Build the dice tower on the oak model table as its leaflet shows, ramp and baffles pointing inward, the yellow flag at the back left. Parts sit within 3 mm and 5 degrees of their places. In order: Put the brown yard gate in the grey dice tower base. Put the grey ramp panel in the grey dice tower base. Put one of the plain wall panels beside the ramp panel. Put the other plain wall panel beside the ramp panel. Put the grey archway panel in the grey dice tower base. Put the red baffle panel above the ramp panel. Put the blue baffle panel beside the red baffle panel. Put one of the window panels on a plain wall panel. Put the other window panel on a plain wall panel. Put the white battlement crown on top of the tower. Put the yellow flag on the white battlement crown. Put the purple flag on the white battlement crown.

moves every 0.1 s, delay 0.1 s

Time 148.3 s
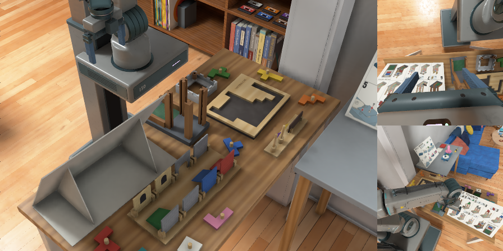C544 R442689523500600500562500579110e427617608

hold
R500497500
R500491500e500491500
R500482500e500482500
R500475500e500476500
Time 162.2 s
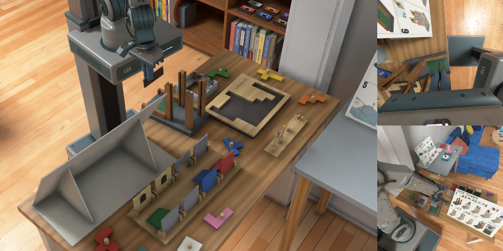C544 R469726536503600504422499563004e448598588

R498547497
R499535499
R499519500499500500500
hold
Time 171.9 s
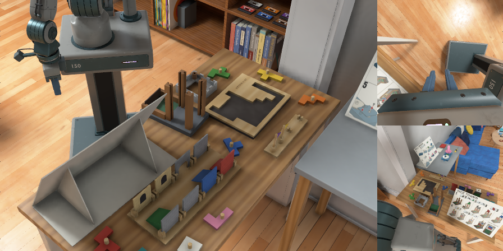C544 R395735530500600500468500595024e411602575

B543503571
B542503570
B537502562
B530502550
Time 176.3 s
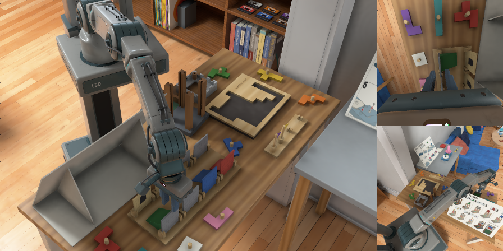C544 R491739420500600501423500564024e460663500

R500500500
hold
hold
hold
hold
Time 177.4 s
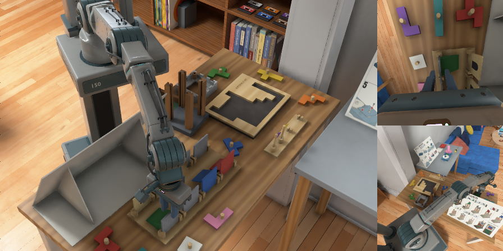C544 R490744419500600500423500564024e460667499

hold
R500500500
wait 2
R500500500500500500476
hold
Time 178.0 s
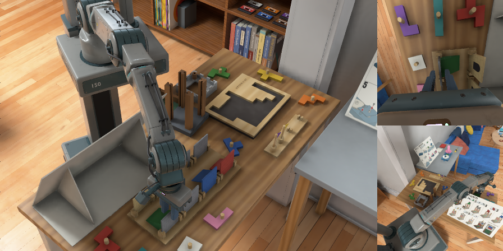C544 R490746419499600500423499564024e460667499

hold
hold
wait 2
R500486500
R500471500
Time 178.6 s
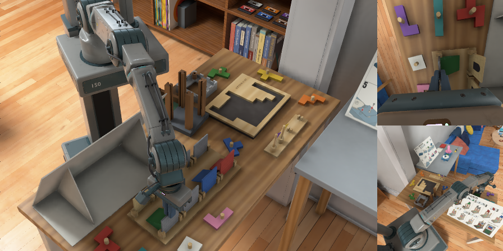C544 R490746419499600500423499564004e460667499

R502455502
R506449506
R515448513500499499500
R523452521
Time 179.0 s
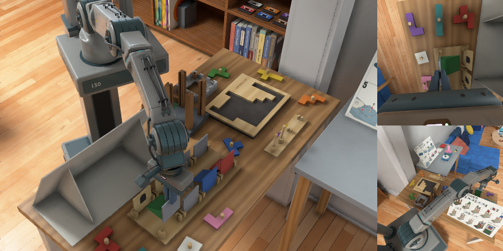C544 R492728421500600500423500564004e460661501

R531461529501498499500e516472522
R537470535e519473524
R540479539501497500500
R539483542501498499500
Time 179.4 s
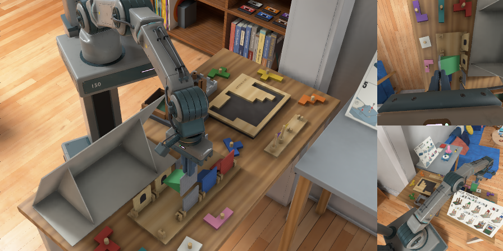C544 R505714432501600501422500562004e465649510

R533485547501498499500
R527485551501498499500
R518485555501498499500
R511485556502498499500
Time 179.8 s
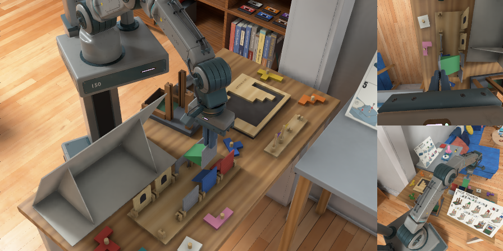C544 R518708452502600501420501559004e469636522

R504486558502498500500
R499487558501498500500
R494488559501498500500e486466541
R491489558
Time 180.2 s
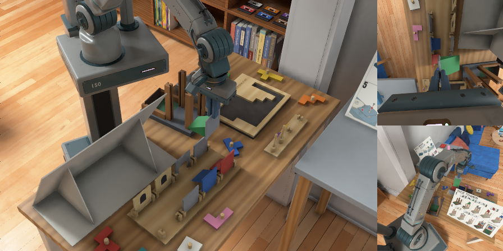C544 R519703475503600503418501557004e466620537

R489489558501499500500
R488490557501498500500
R487489557502498499500
R487490558
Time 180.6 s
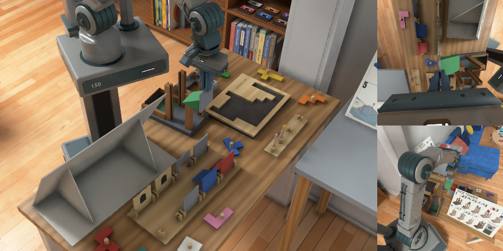C544 R514699498503600503417501555004e458608553

R487493557501499500500
R488498554501498500500
R492509539
R495518521
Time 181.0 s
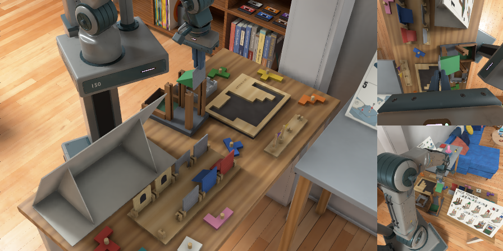C544 R509697520504600505416501554004e446601566

R498516507
hold
hold
hold
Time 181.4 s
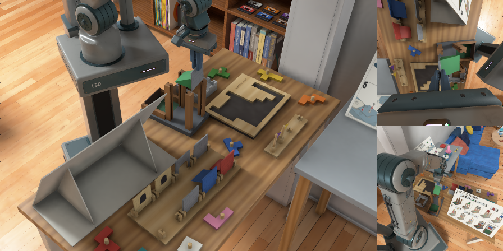C544 R509702523504600505416500554004e445601568

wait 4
R500500500
hold
hold
R499501499
R498501499500501501500
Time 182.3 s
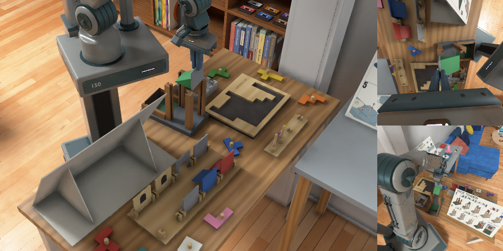C544 R509702523504600505416500554004e446601567

R498502499
hold
R500503500
R500504500
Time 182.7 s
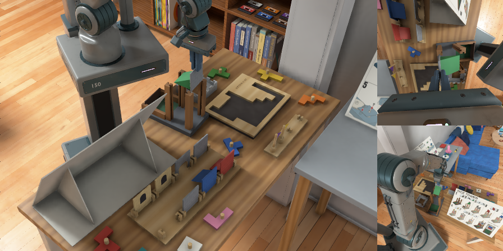C544 R508703523503600505416500554004e446601567

R500505500
R499504499
R499503499
R499503499
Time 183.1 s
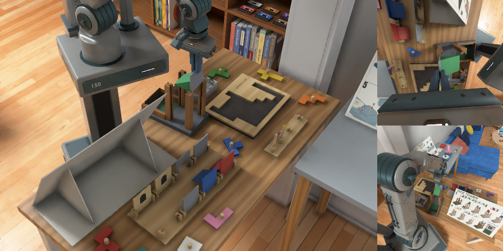C544 R508705523503600505416500554004e447601567

R500504500499500501500
R501505501497500502500
R501504501
hold
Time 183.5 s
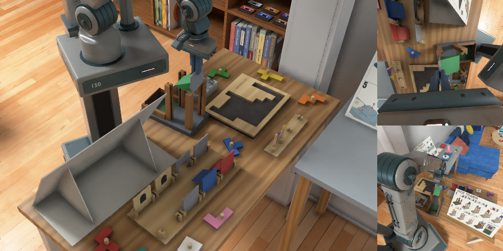C544 R508706523502600503416500554004e447601566

hold
hold
R500503501498500501500
R501509502497500502500
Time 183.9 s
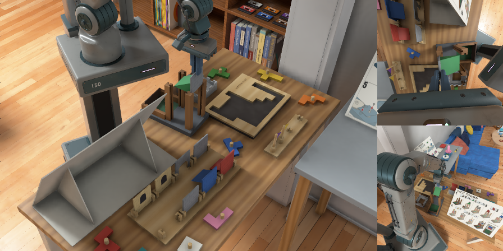C544 R508707523502600503416500554004e448602567

R501520502497500502500
R500530501
R499539500
R499544500
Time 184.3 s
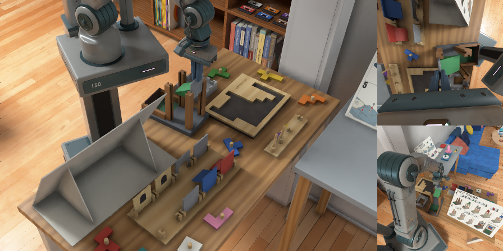C544 R509716524500600499416500554004e451603565

R500547500e528514486
R500547500
R499541500
R499533500
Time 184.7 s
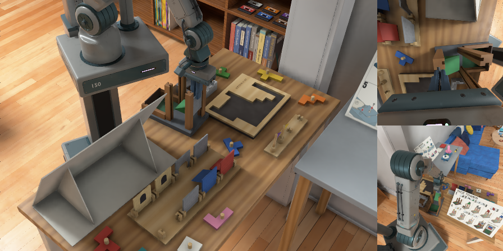C544 R509734524499600500416500554004e461608559

R499522500
R499514500
R499506500
R499502500
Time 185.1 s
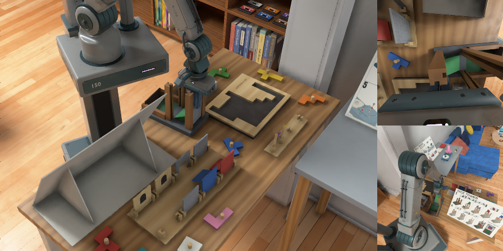C544 R509743524500600500416500554004e467612555

hold
hold
R499501500500500500520
hold
hold
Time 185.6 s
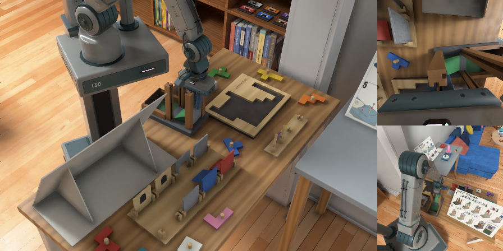C544 R508743524500600500416500554024e468613555

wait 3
R500490500
R501479500
R501467500
R500462500
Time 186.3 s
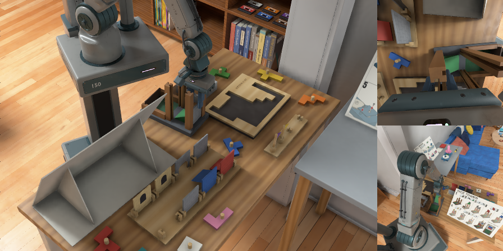C544 R509739524500600500416500554024e465611556

R500457499
R500455499500502500500
R500461496500511500500
R501471492500521500500
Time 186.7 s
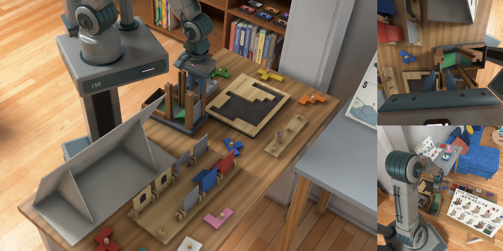C544 R509723524500600499416500555024e456605562

R501484488501529501500
R502492487501531500500
R501498487500532500500
R501500488500532500500e509503500
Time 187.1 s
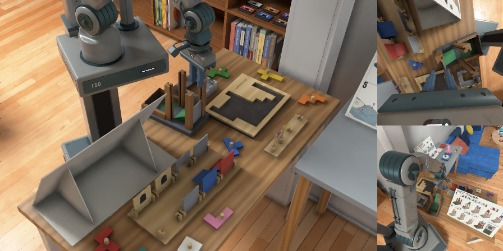C544 R509715519499600500440500580024e454604564

R501501488500532500500e511504500
R502501488500531500500
R501501487500531500500
R501502487500532500500
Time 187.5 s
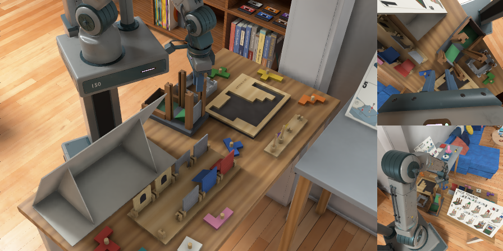C544 R510715515499600500480500598024e457605564

R501502487500532500500
R501501488500532500500
R501501488500532500500
R501501487500532500500
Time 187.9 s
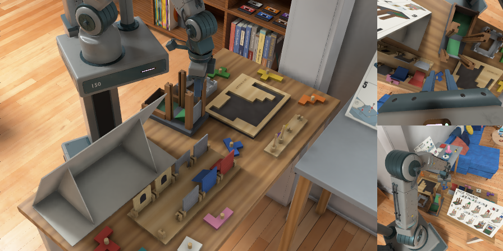C544 R510715510499600500525500597024e461607562

R501501488500531500500
R501501487499531500500
R501501488499532499500
R501501487500532499500
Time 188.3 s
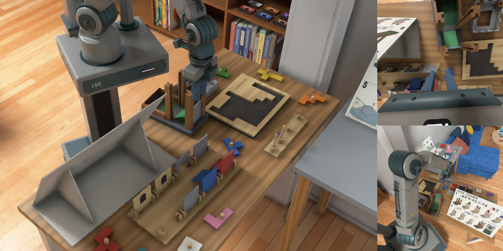C544 R510716505499600500564500577024e465609562

R501501487500532500500e513507500
R501501487500531500500e514508501
R502502489500531500500
R501501488500532499500
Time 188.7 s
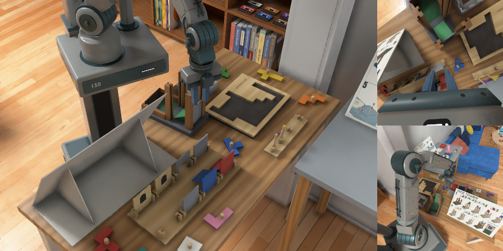C544 R511716500499600500591501542024e469611561

R501502487500532500500
R501503487500531500500
R501506488500531500500
R501508487499532500500
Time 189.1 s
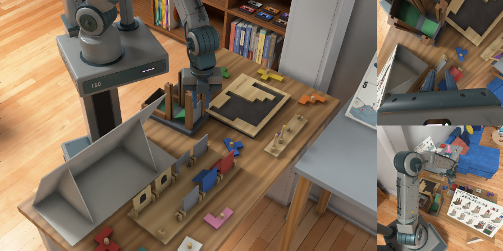C544 R512717495499600501600501499024e474615560

R501514488499532500500
R502521488500531500500
R500533488500529500500
R500543489500524500500
